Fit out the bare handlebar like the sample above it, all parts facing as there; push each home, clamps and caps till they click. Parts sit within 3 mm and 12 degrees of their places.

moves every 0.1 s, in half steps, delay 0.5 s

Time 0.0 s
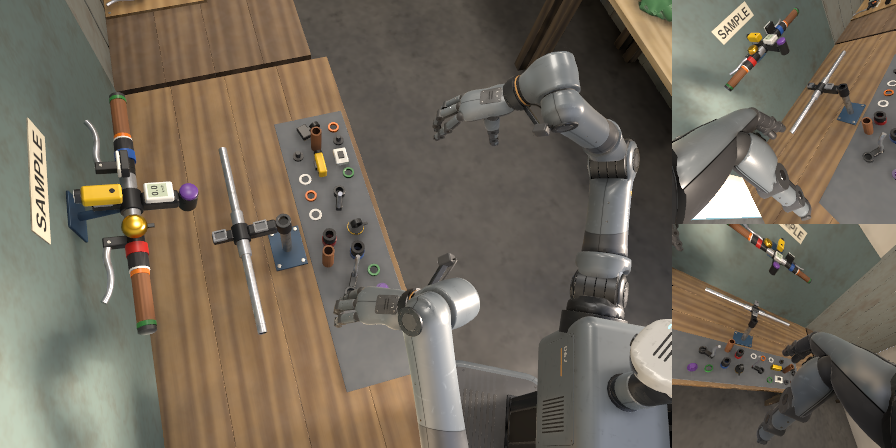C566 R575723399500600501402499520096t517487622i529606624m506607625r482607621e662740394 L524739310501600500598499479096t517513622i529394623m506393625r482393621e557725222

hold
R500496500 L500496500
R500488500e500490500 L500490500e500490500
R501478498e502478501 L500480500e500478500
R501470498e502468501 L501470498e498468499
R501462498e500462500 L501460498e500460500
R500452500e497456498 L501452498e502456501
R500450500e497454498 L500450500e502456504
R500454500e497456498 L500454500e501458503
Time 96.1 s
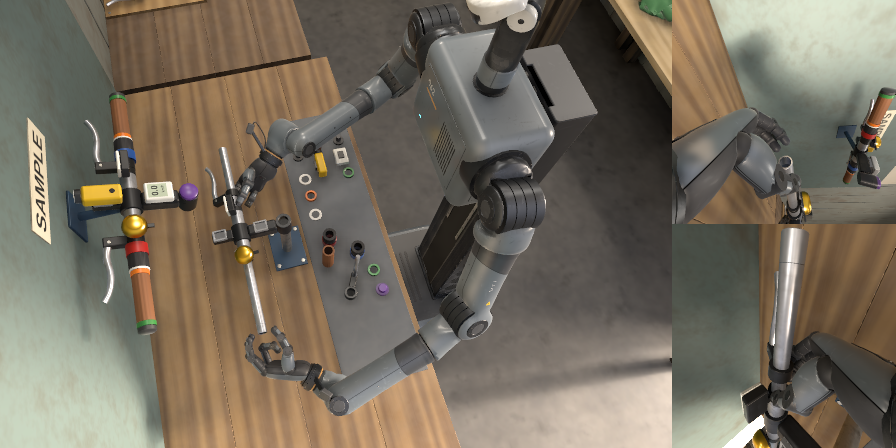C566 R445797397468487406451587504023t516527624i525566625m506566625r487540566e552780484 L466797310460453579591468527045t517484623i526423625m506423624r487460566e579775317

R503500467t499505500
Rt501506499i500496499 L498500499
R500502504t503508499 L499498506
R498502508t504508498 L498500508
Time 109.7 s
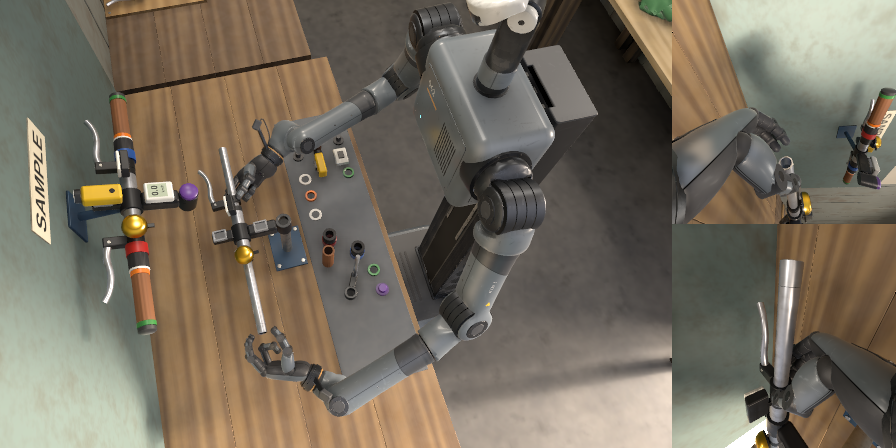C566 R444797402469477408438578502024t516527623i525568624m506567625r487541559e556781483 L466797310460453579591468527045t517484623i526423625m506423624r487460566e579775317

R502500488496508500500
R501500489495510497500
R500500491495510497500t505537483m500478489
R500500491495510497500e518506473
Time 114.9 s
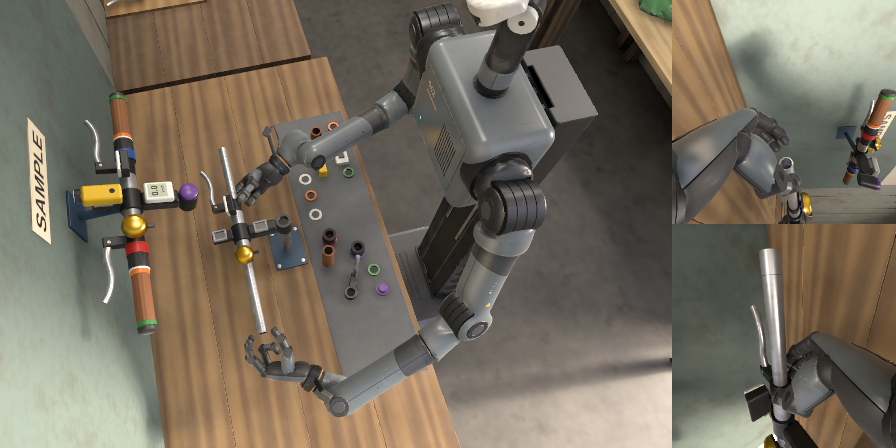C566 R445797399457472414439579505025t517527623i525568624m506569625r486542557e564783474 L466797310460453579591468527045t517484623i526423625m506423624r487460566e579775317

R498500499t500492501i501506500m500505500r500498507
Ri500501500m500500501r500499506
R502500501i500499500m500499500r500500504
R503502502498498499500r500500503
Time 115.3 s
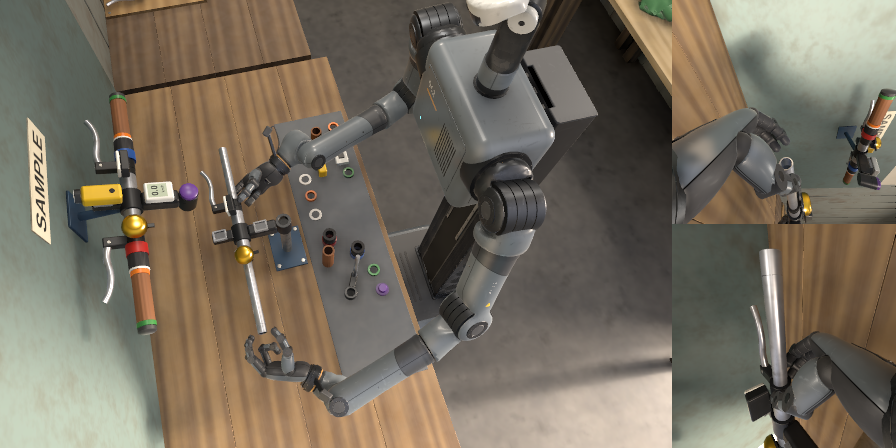C566 R445797399457472414438579505030t516525622i526571624m506572625r486542557e564783474 L466797310460453579591468527045t517484623i526423625m506423624r487460566e579775317

R508506509498496499500
R515508522t501501500m500499500
R527506529505494503500t501505500i500495500m500495500 L502500501
R542502526512490507500
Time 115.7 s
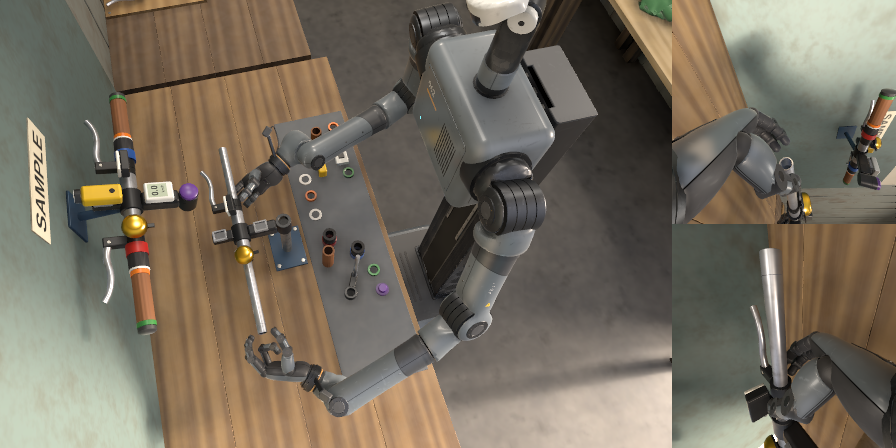C566 R445797399457472414438579505047t516515623i526578625m506578625r487540565e564783474 L466797310460453579591468527045t517484623i526423625m506423624r487460566e579775317

R558494515518484513500t500505500i500495500m500495500
R572486502525476517500t500504500i500496500m500496500
R578482492529470521500t500504500
R580482485530466524500t501511498i500495499m500495499r500500499
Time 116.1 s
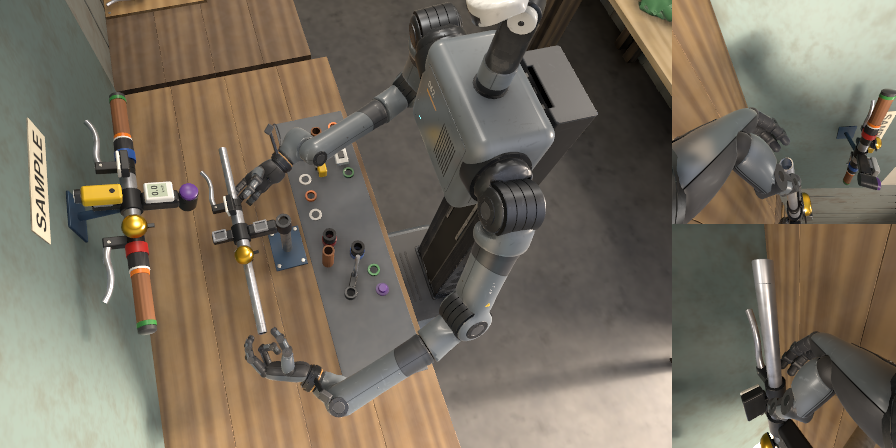C566 R448798402459472413439579504045t517516623i526578625m506577624r487540567e564782479 L466797310460453579591468527045t517484623i526423625m506423624r487460566e579775317

R575482481529464526500t500501500i500499500m500499500r500501500
R572484479529464526500t500508498i500496499m500496499r500500499
R568486477526462526500t499496501i500501501m500502501r500500501
R563486474525460525500e449452554
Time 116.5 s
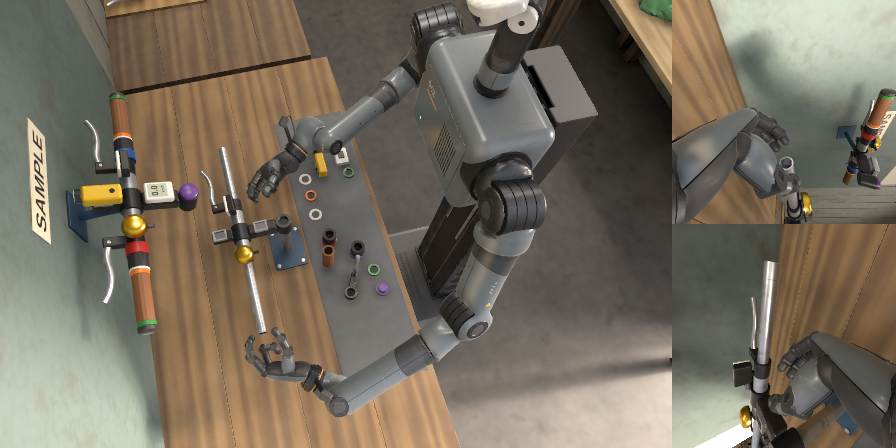C566 R462796404474484405430571507033t517521624i526571625m506571624r487540567e568777492 L466797310460453579591468527045t517484623i526423625m506423624r487460566e579775317

R560486472524460527500e440452544
R558488471521460528500i500501500m500501500e436456535
R554490471519460527500e432460526
R550492469519460527500e429464515
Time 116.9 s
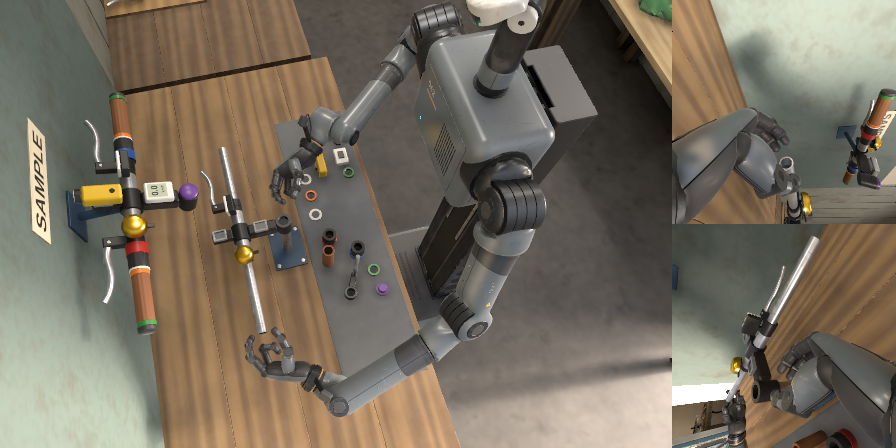C566 R480794400502504400417555501023t517528622i525568624m506568624r487540566e567768506 L466797310460453579591468527045t517484623i526423625m506423624r487460566e579775317

R547492467517460526500e425466506
R546492464516458528500e423468498
R544494463516458528500e422472488
R541498464515458527500
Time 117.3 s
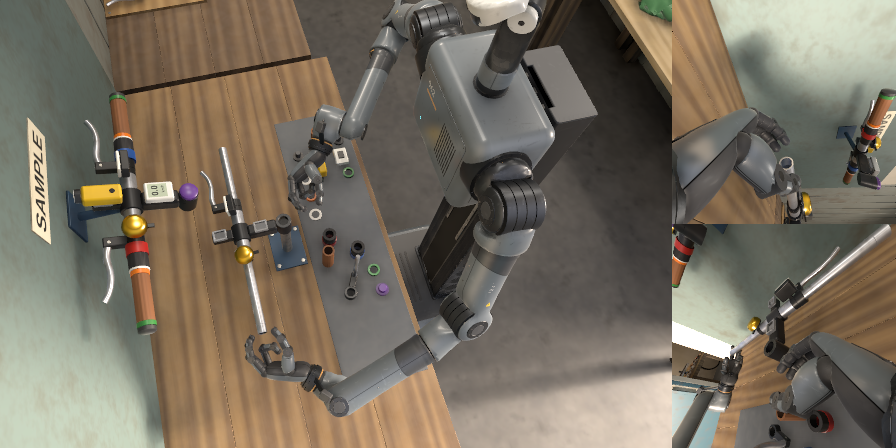C566 R494792394528524407409538482030t517524624i526570625m506570625r487540567e555759515 L466797310460453579591468527045t517484623i526423625m506423624r487460566e579775317

R538498462514458528500
R536500461513458530500
R533502459510458531500
R528504459510458531500
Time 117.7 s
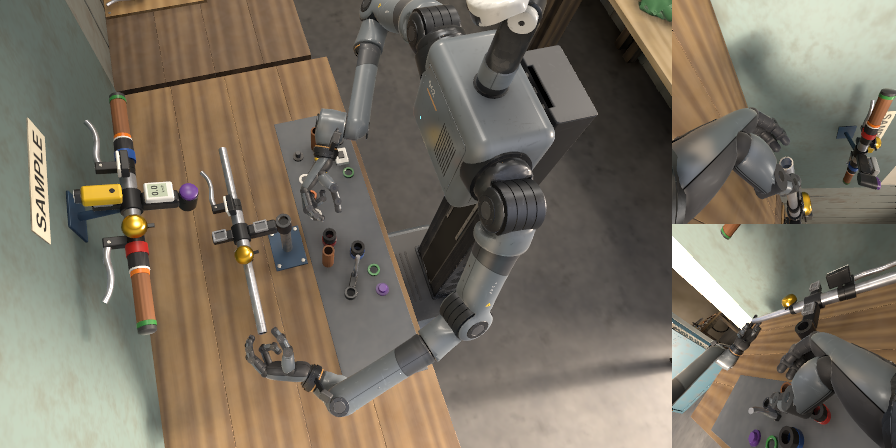C566 R506791387547544424412523459030t517524624i526570625m506570625r487540567e540752517 L466797310460453579591468527045t517484623i526423625m506423624r487460566e579775317

R524508458510458531500
R518512457510458531500
R511516456512460532500
R503518454511460534500
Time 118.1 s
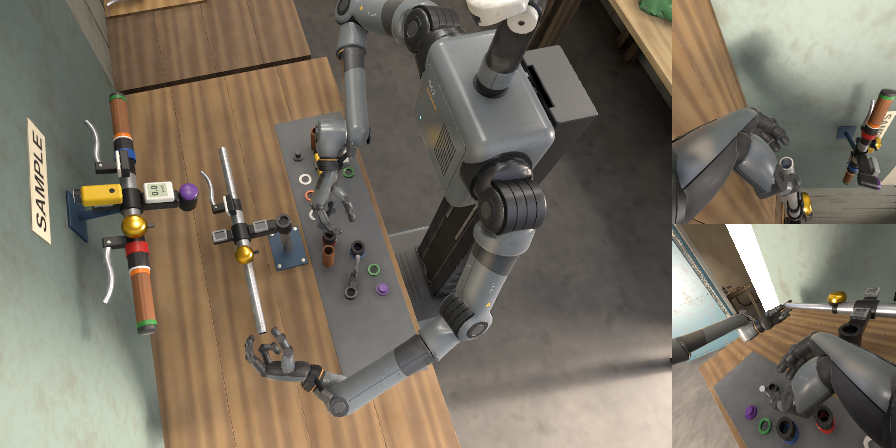C566 R514792379556563446426509434030t517524624i526570625m506570625r487540567e524748511 L466797310460453579591468527045t517484623i526423625m506423624r487460566e579775317

R497520457510464531500
R491522463511468529500
R491518472508476523500
R492512482505486515500 L499498502
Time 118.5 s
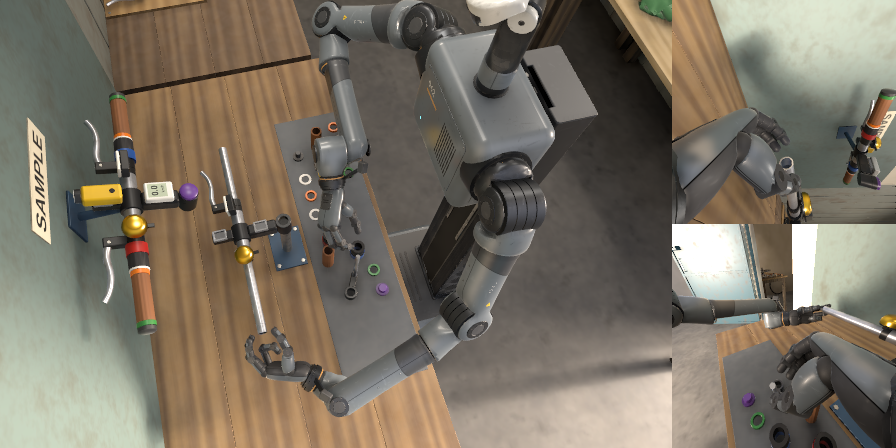C566 R519795371552579469449500414030t517524624i526570625m506570625r487540567e509745498 L466797310460453579591468527045t517484623i526423625m506423624r487460566e579775317

R495508493502494508500e489490480 L499498502
R499502497501498503500e493492492
hold
hold
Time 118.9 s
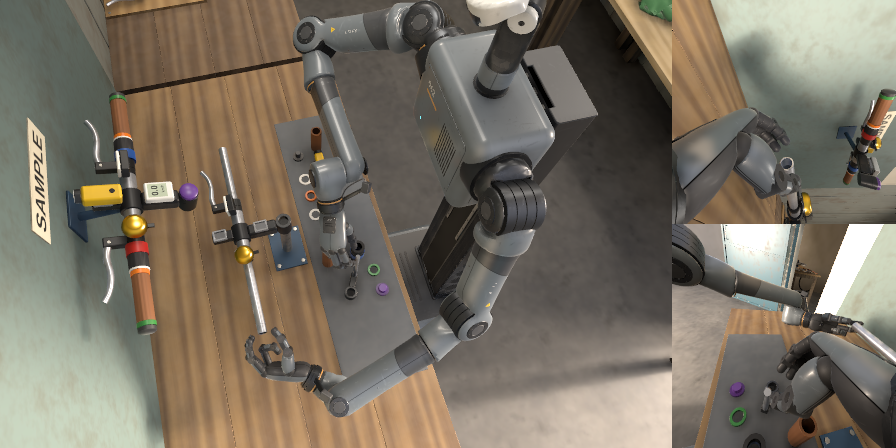C566 R517800362538592488474499403030t517524624i526570625m506570625r487540567e497741481 L466797310460453579591468527045t517484623i526423625m506423624r487460566e579775317

hold
R503506499 L501500498
R504514500
R507528499500498500500
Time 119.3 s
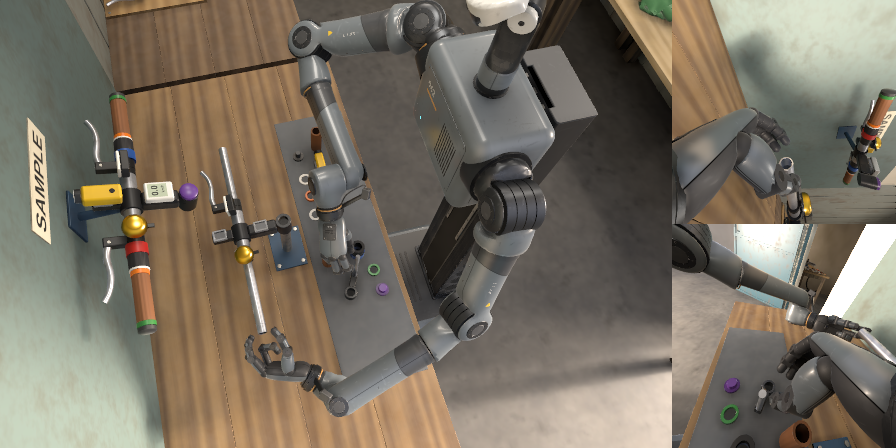C566 R516802361534594492479499402030t517524624i526570625m506570625r487540567e494739476 L466797310460453579591468527045t517484623i526423625m506423624r487460566e579775317

R513538498
R515546497501500503500
R515548497501500503500
R514542499
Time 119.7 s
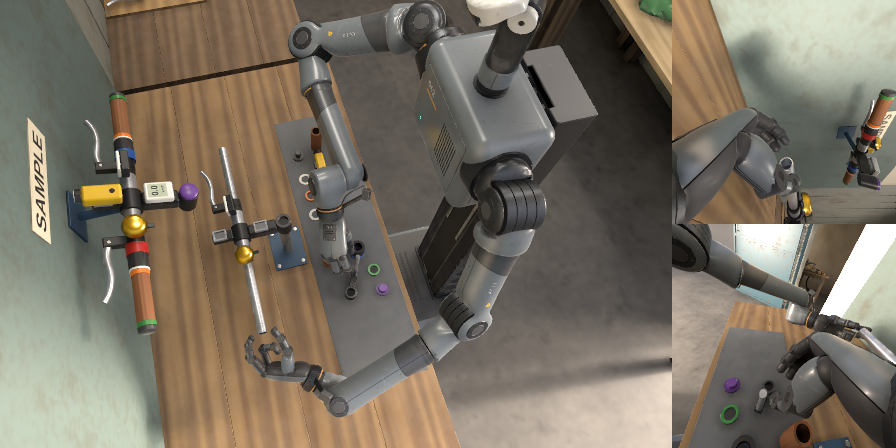C566 R517803361534594492478499402030t517524624i526570625m506570625r487540567e494740476 L466797310460453579591468527045t517484623i526423625m506423624r487460566e579775317

R510530499
R507518499
R503510499t500503500i500497500m500497500
R500504500t500506500i500495500m500495500
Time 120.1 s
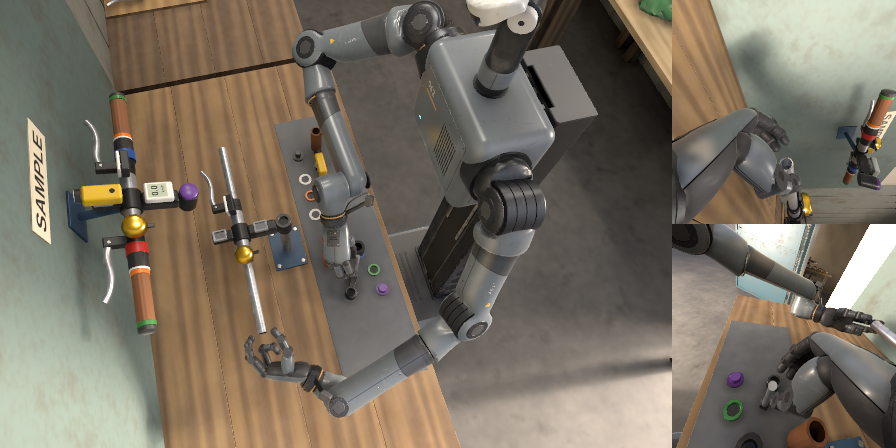C566 R519812360533594493479500402030t517524624i526570625m506570625r487540567e497745475 L466797310460453579591468527045t517484623i526423625m506423624r487460566e579775317

Ri500495500m500495500
R502500501t500505500i499495500m500495500
Rt500504500i499495500m500495500
Rt500504500i499495500m500495500
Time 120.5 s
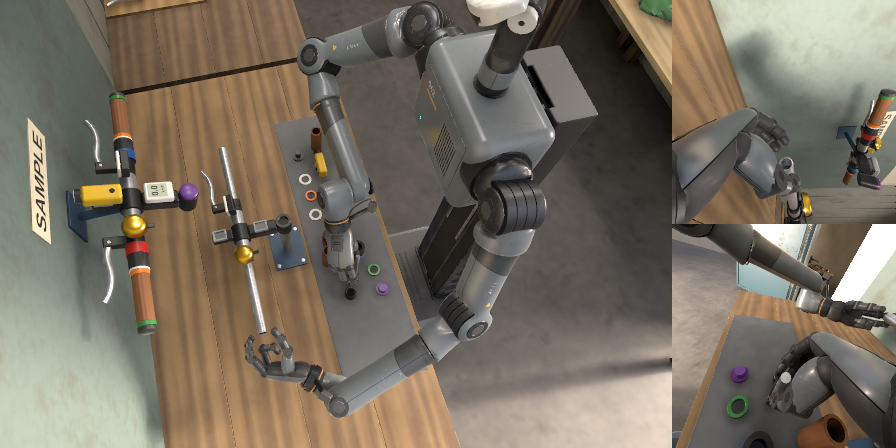C566 R521817360533594493479500402030t517524624i526570625m506570625r487540567e499750473 L466797310460453579591468527045t517484623i526423625m506423624r487460566e579775317

Rt500504500i499494500m500495500
Rt500505500i499494500m500495500
Rt500499500i499494500m500495500
Ri499494500m500495500
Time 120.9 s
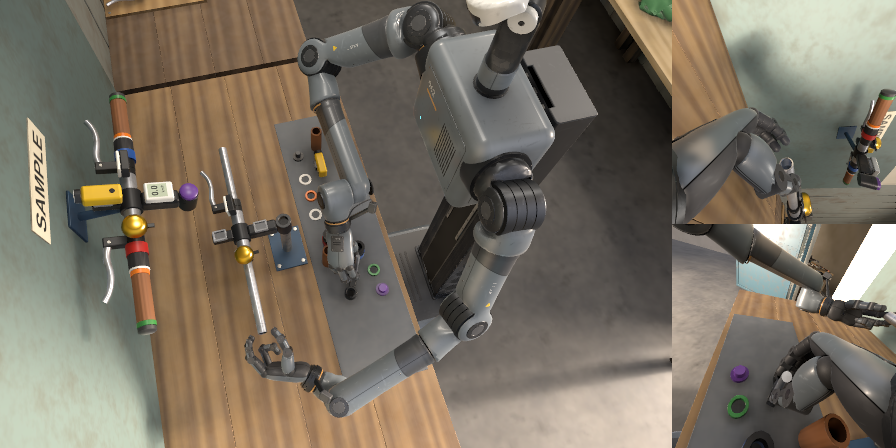C566 R521818360533594493479500402018t517530624i525564625m506564625r487540567e500750473 L466797309460453579591468527045t517484623i526423625m506423624r487460566e579775317

Ri500499500m500494500
Rt501511497i500495498m500496498r500500499
Rt503528490i499489495m500491494r500500497
Rt505539481i499482491m500486490
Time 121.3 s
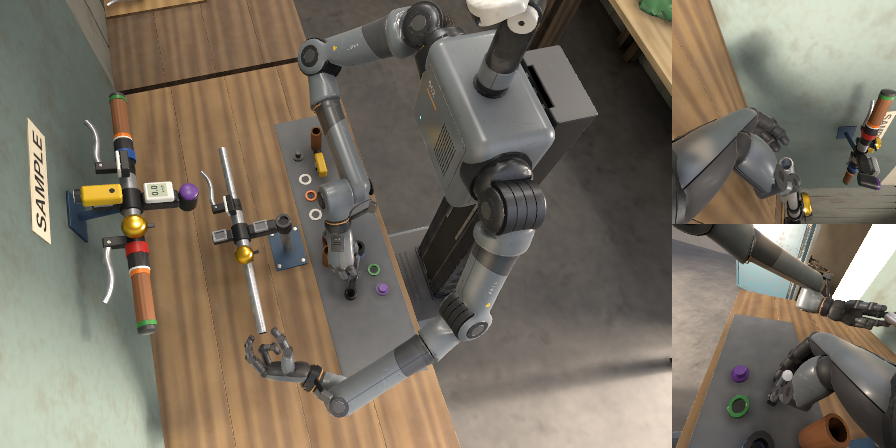C566 R521818360533594493479500402007t517534624i524558625m506558625r487540567e500750473 L466797310460453579591468527045t517484623i526423625m506423624r487460566e579775317

Rt505536482r500500497 Lt500503500i500497500m500497500
R500496500t506535483i499482491m500483490r500500497 L505494491503502495500t500508500i501491500m500491500
R500492500t506534483r500500497 L511488481506504490500t500514500i501486500m500486500
R499478502499500502500r500500497 L522478466510508483500t500517500i502483500m500483500
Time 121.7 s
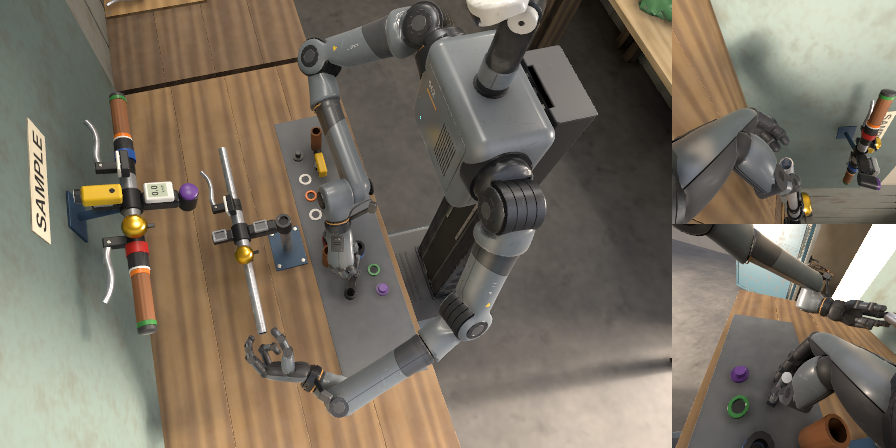C566 R521818360533594493479500402004t517533623i524554625m506554625r487540567e500750473 L466797309460453579591468527045t517484623i526423625m506423624r487460566e579775317

R496464507496500502500 L531466458515512474500t500514500i501487500m500487500
R489444519490500506500t507531484i498480491m500482489r500500497 L539458456521516468500t500508500
R482430531484504512500 L544452463525518464500
R473418544480508519500t508532484i498478490m500480488r500501497 L547452483524518461500
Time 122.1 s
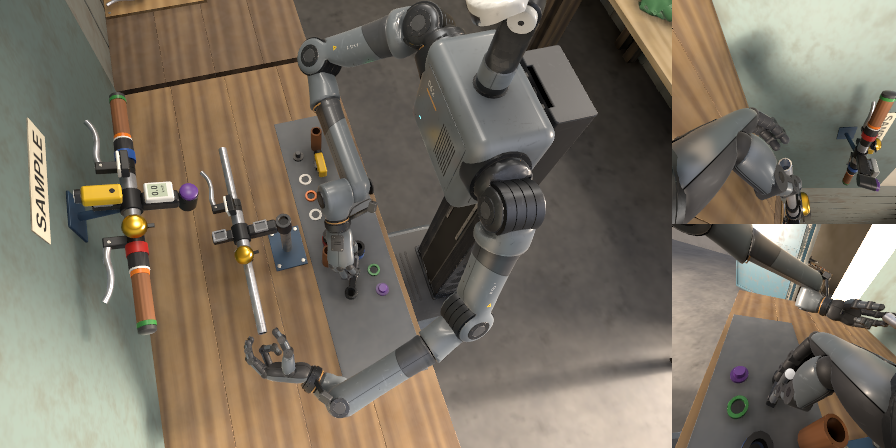C566 R521817360533594493479499402002t516537623i524554624m506555624r487540563e500750474 L467796308460453579590465526055t517489624i527417625m506417624r487460566e579774316

R464414555479512525500t508535480i498475487m500478486 L545454505524518461500e560446451
R457416556481516529500t509539476i498472485m500476484 L546456524525516464500e559446460
R451420550482522531500t510541474i498471484m500475483r500501499 L547460538527514465500e560456479
R447428541485526535500r500502499 L546466553525512464500e560466492
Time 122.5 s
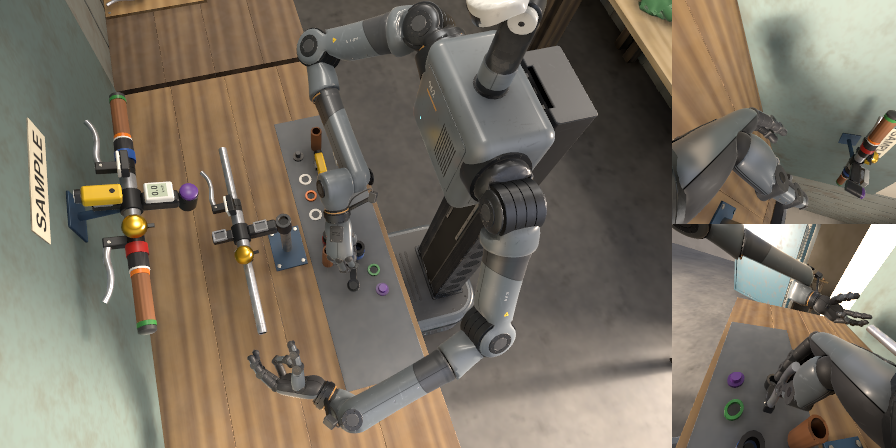C566 R519807363529595487479493402000t515539622i524556625m506555625r487540559e499747478 L474789299457451576583445511086t517505624i528402625m506402625r487460566e588769307

R445436531488528537500 L544470564524510465500
R447444516486530536500 L543474575524510465500e550466496
R448450503484532537500 L537478581523512463500e541464493
R452456491479532537500e537562480 L524482587524514461500
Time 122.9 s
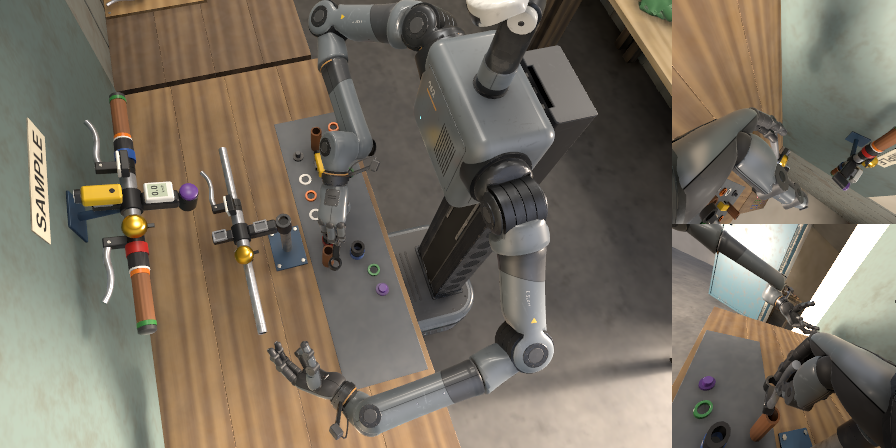C566 R510789373507595471472474408000t514539622i524555625m506555625r487541557e506743497 L484779301452450572563423488086t517505624i528402625m506402625r487460566e602758297

R460460482477528537500 L512486592524516461500
R469468473475522536500 L502494586521516463500
R480472470474516534500 L492498574517516470500
R494480469475510532500t511540475m500475482 L491498552512514479500
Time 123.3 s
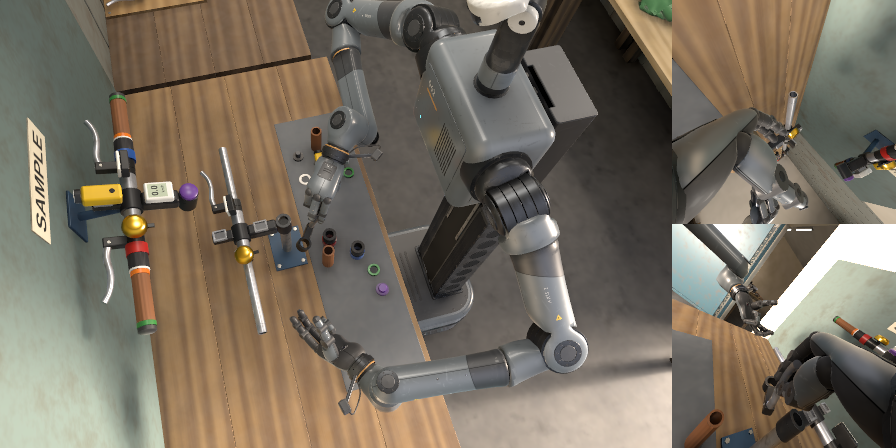C566 R497775379475589463463456418000t514540621i524556625m506555625r486543556e517746506 L493772317444451567538413468086t517505624i528402625m506402625r487460566e614749295

R509486468478504531500e537540471 L492498530507510488500
R526496466482496531500 L496500516503504495500
R539506464488490530500 L497500505501502498500
R547516467495486525500
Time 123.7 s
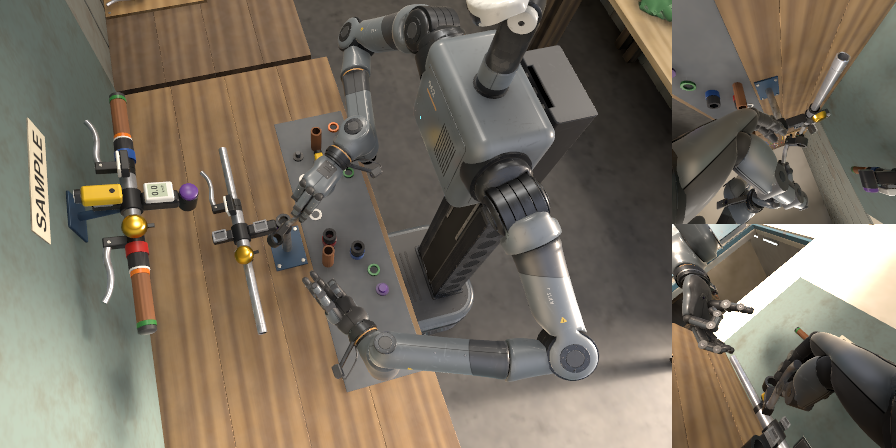C566 R488766374445571456464432436000t514540621i524556625m506555625r486543556e526761500 L495770336438457566508413451086t517505624i528402625m506402625r487460566e615741291

R548520468500486521500 L500500500
R539518476503490515500
R527514485502492508500t512540476i498471484
R516506493t512537478i498472485m500476483
